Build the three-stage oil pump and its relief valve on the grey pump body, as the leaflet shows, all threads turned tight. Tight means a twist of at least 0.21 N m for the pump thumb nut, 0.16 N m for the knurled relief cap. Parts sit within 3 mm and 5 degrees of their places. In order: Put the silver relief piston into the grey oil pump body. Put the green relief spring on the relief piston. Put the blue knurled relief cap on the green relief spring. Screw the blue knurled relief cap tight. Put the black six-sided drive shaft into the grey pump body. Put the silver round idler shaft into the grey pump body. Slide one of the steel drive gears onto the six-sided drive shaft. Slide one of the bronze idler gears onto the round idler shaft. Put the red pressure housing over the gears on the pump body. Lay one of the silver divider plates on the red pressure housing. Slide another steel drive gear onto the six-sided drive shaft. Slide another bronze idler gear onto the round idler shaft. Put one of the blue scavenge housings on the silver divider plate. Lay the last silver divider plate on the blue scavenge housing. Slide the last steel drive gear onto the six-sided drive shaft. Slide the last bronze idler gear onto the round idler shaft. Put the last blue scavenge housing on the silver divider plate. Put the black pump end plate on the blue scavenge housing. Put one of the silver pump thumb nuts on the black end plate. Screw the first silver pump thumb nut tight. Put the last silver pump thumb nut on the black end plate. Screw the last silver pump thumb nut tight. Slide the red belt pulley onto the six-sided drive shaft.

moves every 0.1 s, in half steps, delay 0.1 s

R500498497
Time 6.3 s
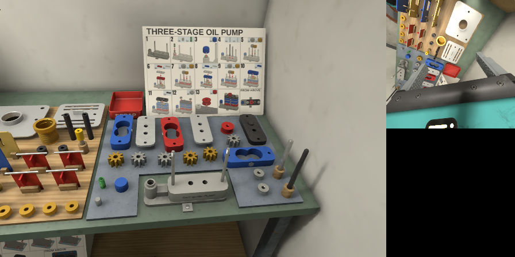C539 R389538399500600500430500571110

E508510
E529535
E556568
E579595
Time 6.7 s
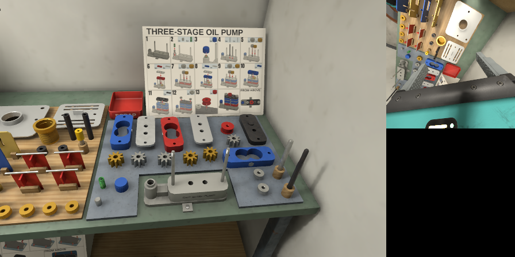C539 R389538399500600500430500571110

E588606
E581596
E557568
hold
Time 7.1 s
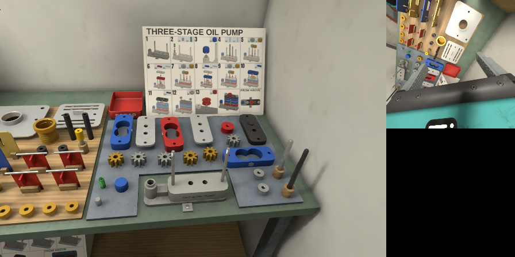C539 R389538399500600500430500571110

hold
hold
hold
hold
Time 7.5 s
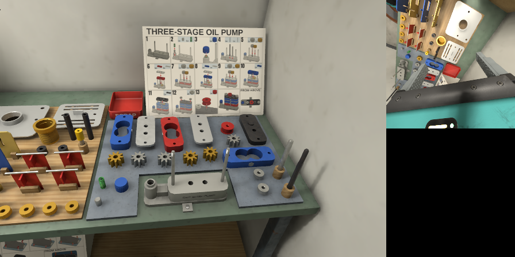C539 R389538399500600500430500571110

hold
R506484491
R514476483500502500500
R534490463500508500500
R553518443500512500500
R570552423500516500500
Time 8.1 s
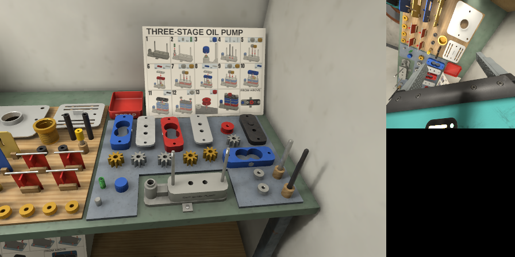C539 R393536395500600499432500573110

R582576413501518499490
R587590409501518498500
R589596407501518498467
R588596409500520500500
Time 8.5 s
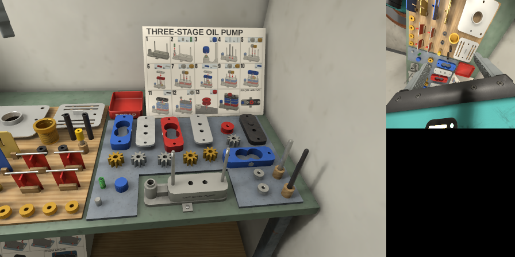C539 R407550380500600500440500580090

R589596409501520498469
R589596408501520498500
R589596408501518498476
R588598410499518497500
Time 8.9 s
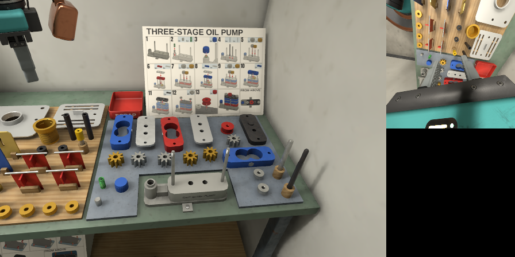C539 R423568365499600500450499587038

R586600411499518497500
R584604413499518497497
R581608415499518497500
R577614421499516497500
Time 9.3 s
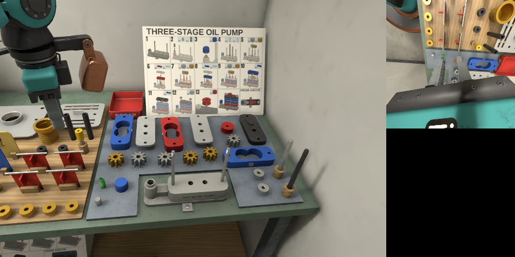C539 R439586349499600500460499592028

R571616428499516497500
R557612443499512497500
R541600457499508497500
R523578476501504498500
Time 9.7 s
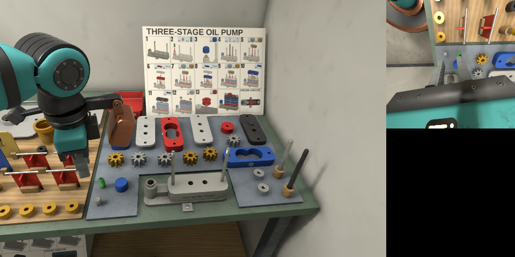C539 R450607337499600500469500595028

R512554489
R503528497
R501512498
hold
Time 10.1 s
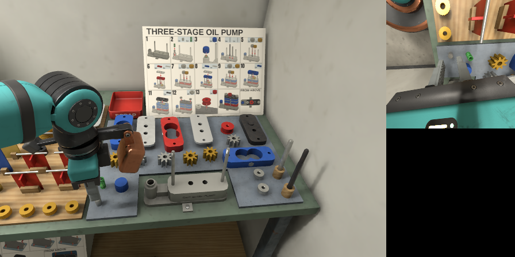C539 R453616335500600500470499595028

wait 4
R498496499
hold
hold
R499498497
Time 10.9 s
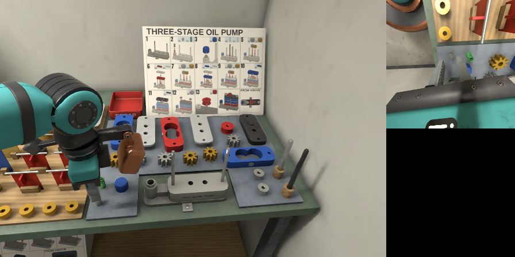C539 R453616335500600500470500595028

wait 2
R498516499
R496532499
R496542499
R497536497
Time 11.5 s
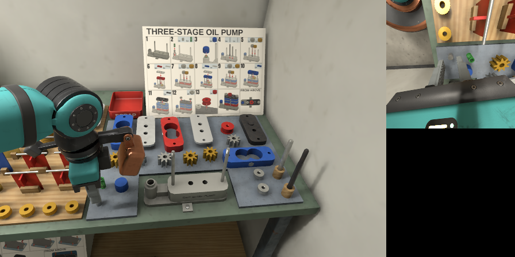C539 R452620335500600500470500595028

R498522499
hold
hold
hold
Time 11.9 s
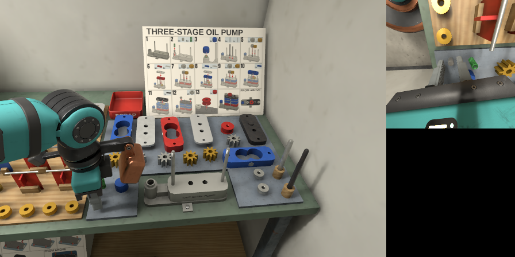C539 R452624335500600500470500595028

R499498497500502500481
hold
hold
hold
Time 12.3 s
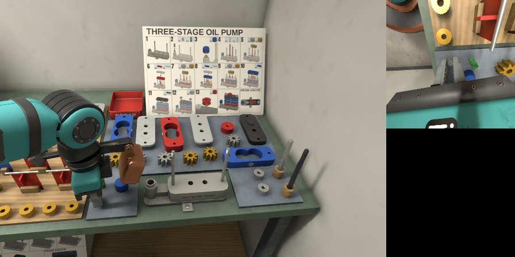C539 R452624335500600500471500596013

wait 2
R501480502500498500500
R505462512500496500500
R515446534500488500500
R529442555500478500500
R550444570500466500500
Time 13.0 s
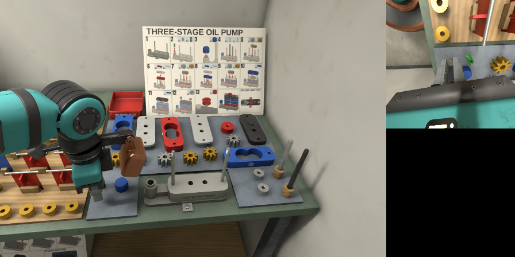C539 R455616340500600500464500593013

R571448568500456500500
R591454541500450500500
R603460507500450500500
R599476476501456498500
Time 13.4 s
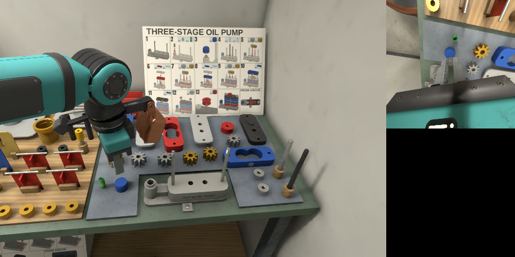C539 R467609349499600500442500582013

R583492460501466498500
R554512462500478497500
R529520476499488499500
R509518489
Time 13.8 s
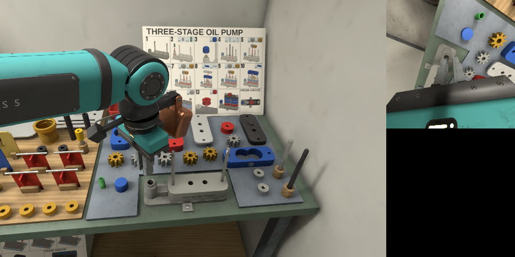C539 R481609343500600500427500568013

R502508496
hold
hold
R497504500
R499512501
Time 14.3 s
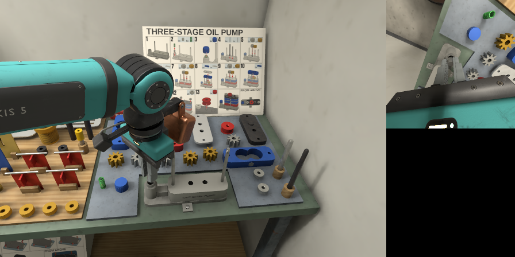C539 R482610343500600500426500568013

R499516501
R499518499
R499516499
R499514499
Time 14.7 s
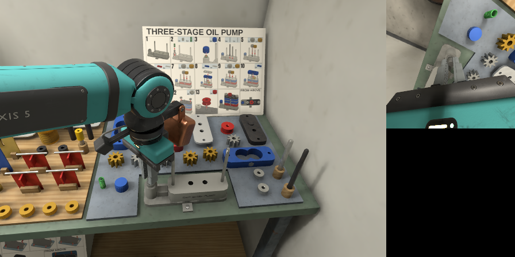C539 R482613343500600500427500568013

R499510499
R499504499
hold
hold
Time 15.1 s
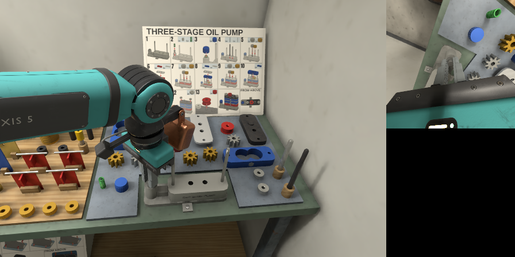C539 R482615343500600500427500568013

R499498499501500499511
hold
hold
hold
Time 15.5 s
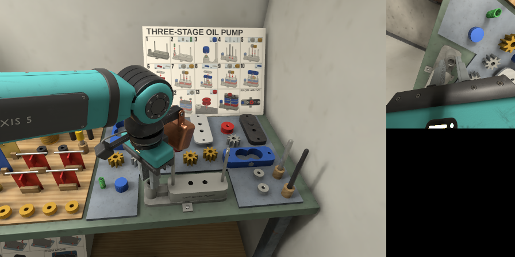C539 R482615343500600500427500568024

hold
hold
R496482498
R490466501
R473454503
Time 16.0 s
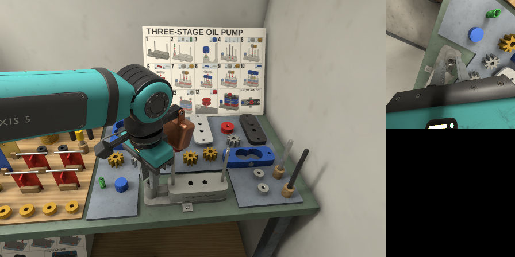C539 R481613343500600500427500568024

R452454507500500500503
R422462510
R400472513
R393486514
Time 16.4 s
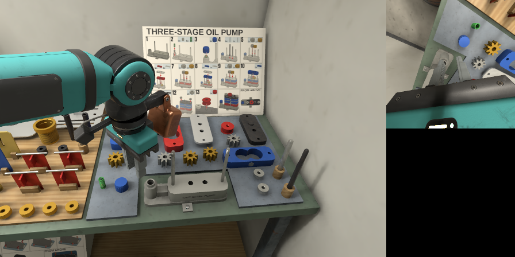C539 R469606345501600500427500568027

R398500513
R415518511
R436530507
R462534506
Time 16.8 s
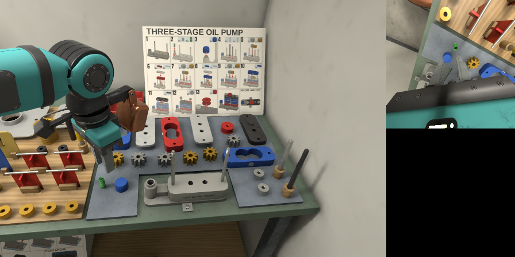C539 R454608347501600500427501568027

R482532501
R493520501
hold
R499500499
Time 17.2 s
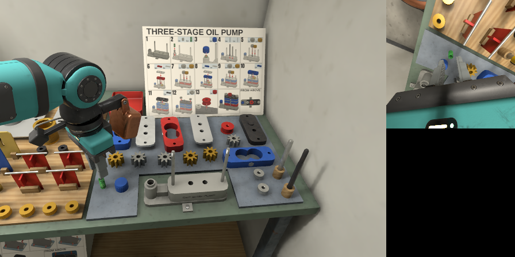C539 R451613347500600500426500568027

hold
hold
R499516499
R499532499
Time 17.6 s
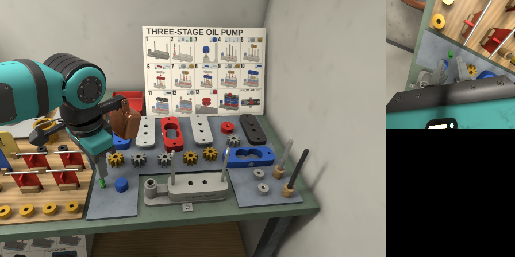C539 R451614347500600500427500568027

R499542499
R499536499
R499522499
hold
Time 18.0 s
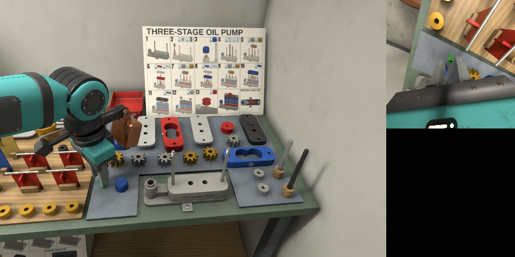C539 R451620347500600500427500568027

hold
hold
R499498499500500500482
hold
hold
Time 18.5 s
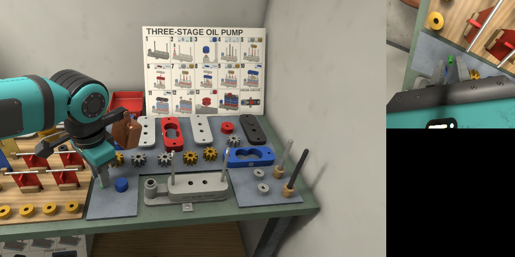C539 R451620347500600500427500568013

hold
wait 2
R499480499
R500458497
R507438496
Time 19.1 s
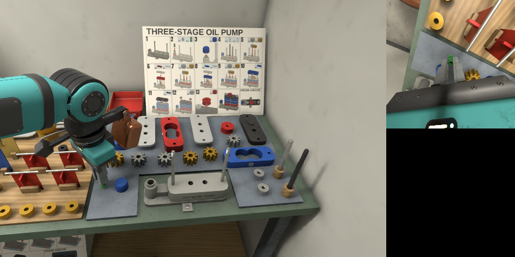C539 R452616347500600500426500568013

R520430495
R544436492
R570446490
R597460487
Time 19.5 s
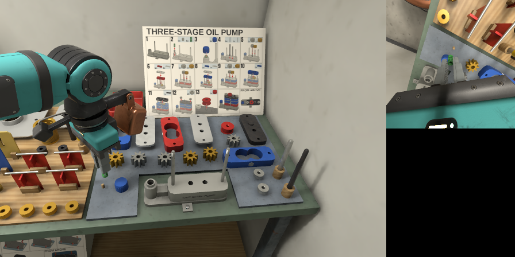C539 R460606346500600501427499568013

R612470483
R610486483
R594500484
R563514488
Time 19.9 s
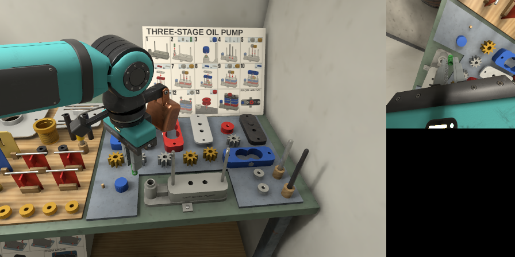C539 R477603344499600501427499568013

R534522493
R513518496
hold
hold
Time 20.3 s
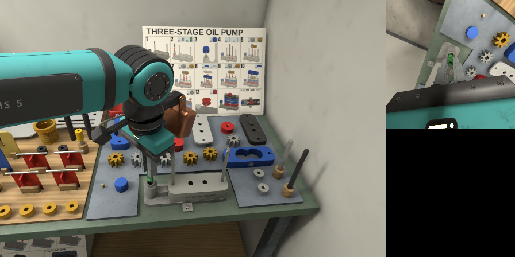C539 R482606343500600500427500568013

hold
R497506500
R497516500
R500528500
R500532500
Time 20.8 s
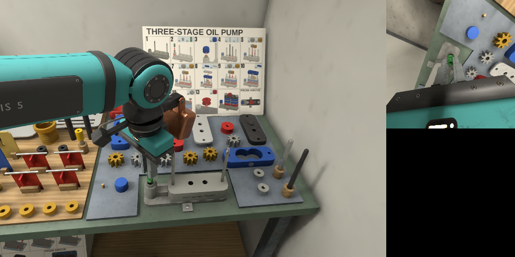C539 R482608343500600500427500568013

R499532499
R499528499
R499518499
hold
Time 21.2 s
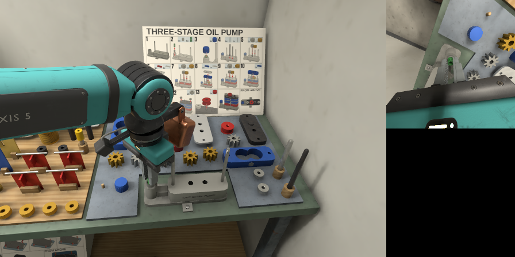C539 R482614343500600500427500568013

hold
hold
R499498499500500500511
hold
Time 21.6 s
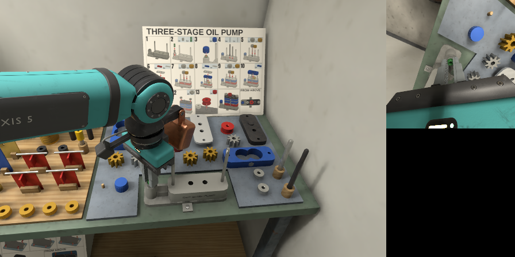C539 R482615343500600500427500568013

hold
hold
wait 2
R497480500500498500500
R494462500500492500500
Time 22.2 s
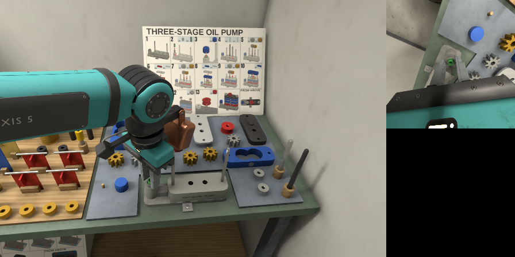C539 R482614343500600500426500568024

R486454502500472500500
R476460503500452500500
R468474505500436500500
R463486506500424500515
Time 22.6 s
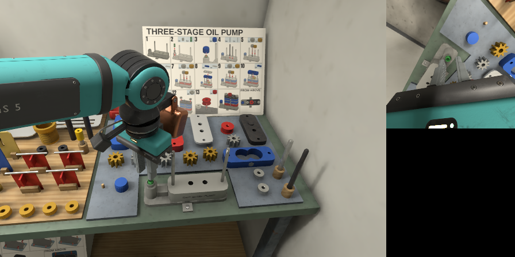C539 R478608344500600500412500548024

R457496510500412500500
R452504510500400500510
R449512512500396500500
R449516512500396502500
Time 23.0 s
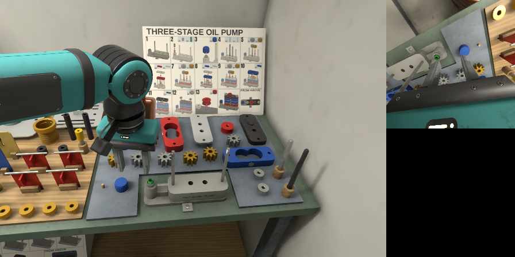C539 R470608346501600500400501491046

R455522510500406502500
R461528507501420502500
R474532504502446501500
R486530501502470501500
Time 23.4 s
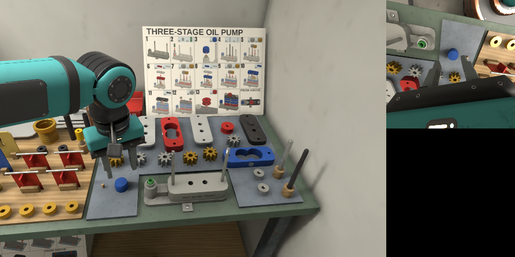C539 R464613347500600500418500443046

R494520501
hold
R498500499
hold
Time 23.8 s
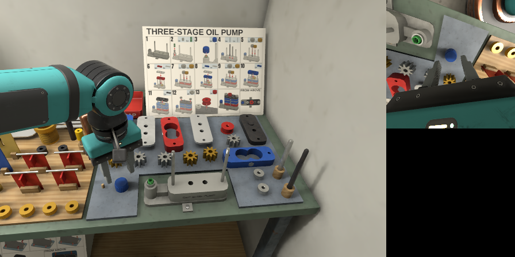C539 R463616348500600500421500439046

hold
R498514499
R498530499
R498540499
R498534499
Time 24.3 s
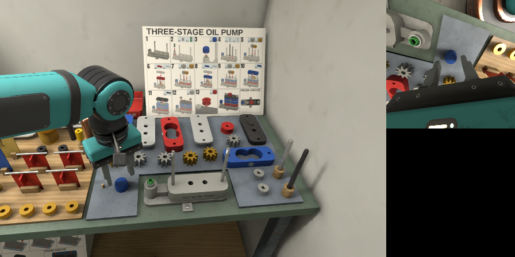C539 R463620348499600500420500439046

R498520499
hold
hold
hold
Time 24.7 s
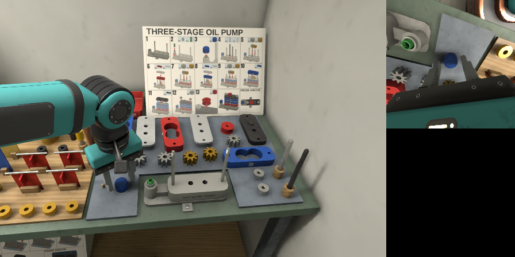C539 R463623348500600500420500439046

R500498497500500500477
hold
hold
R498498499
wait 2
R501478498500496500500
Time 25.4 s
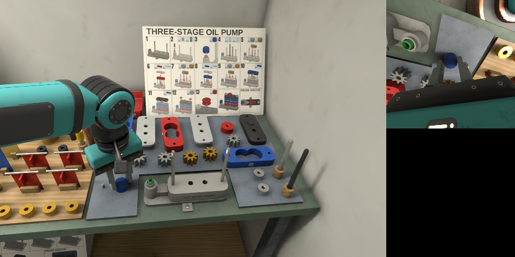C539 R463623348499600500420500439031

R504458498500488500500
R515442494501466498500
R528438491501442498500
R539442489499418499500
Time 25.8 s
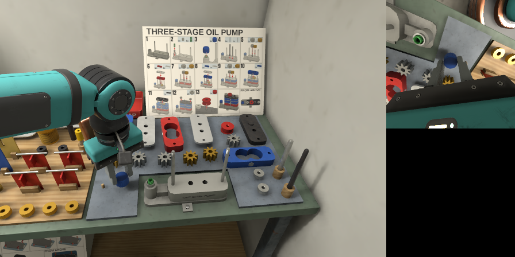C539 R465615347500600501433501426031

R544448489499404499500
R548456489499396498500
R549462487500394500500
R546472486500402500500
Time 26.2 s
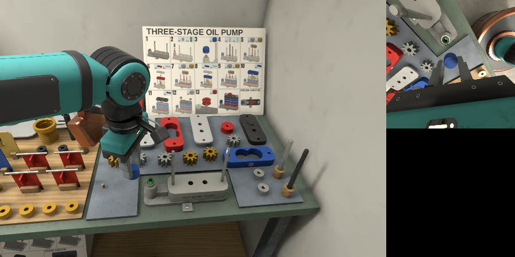C539 R475606345500600501496501400031

R539482489498414498500
R532496489498426498500
R528508492498438498500
R519522493500458500500
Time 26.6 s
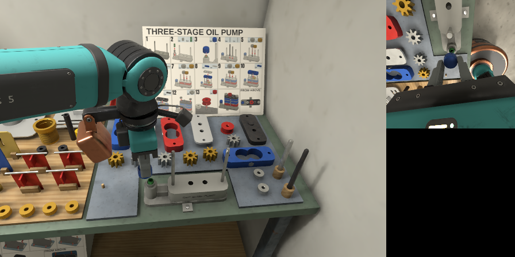C539 R480605343500600500536500407031

R510526495500476500500
R503520497
R500508500
hold
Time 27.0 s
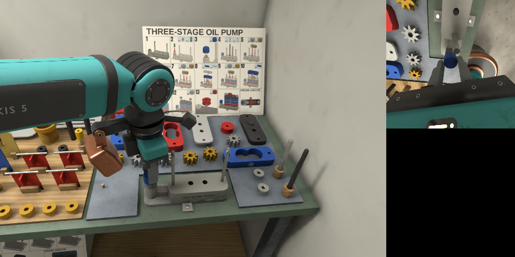C539 R482609343500600500546500411031

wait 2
R498504499
R496510498
R496514498
R499512497
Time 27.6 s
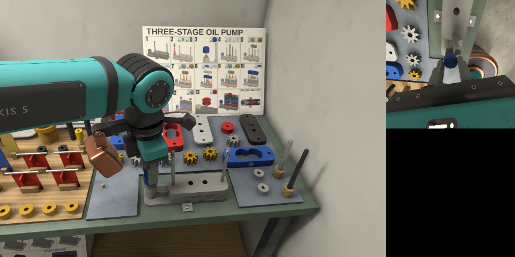C539 R482611343500600500546500411031

hold
R498502499
hold
hold
R498500499500544500490
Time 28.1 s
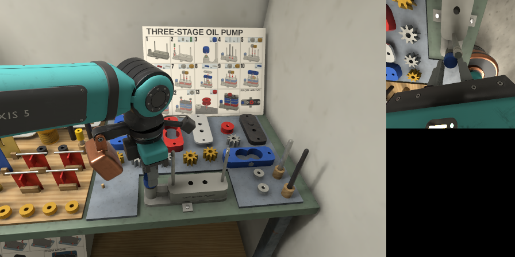C539 R482612343500600500546500411030

R498500499500590500500
R498500499500622500500
R499500498500630500500
R498500498500630500500
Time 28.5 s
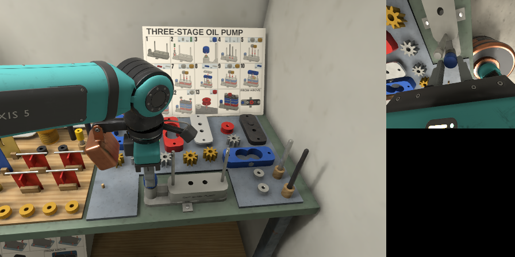C539 R482612343500600500495500400030

R498500498500630500500
R499500498500630500500
R499500498500630500500
R499500499500630500500
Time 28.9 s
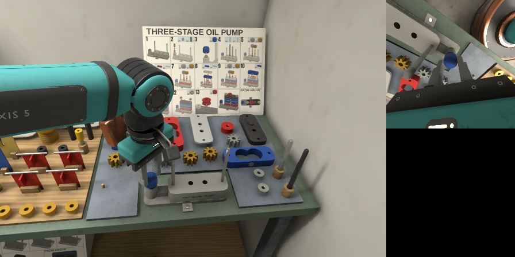C539 R482612343500600500425500434030

R498500499500630500500
R499500497500630500500
R498500498500630500500
R498500498500630500500
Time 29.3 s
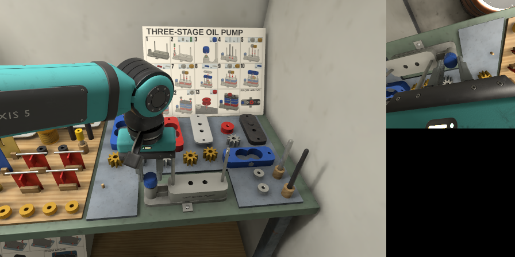C539 R482612343500600500400500509030

R498500498500630500500
R497500499500630500500
R499500498500630500500
R497500497500628500500
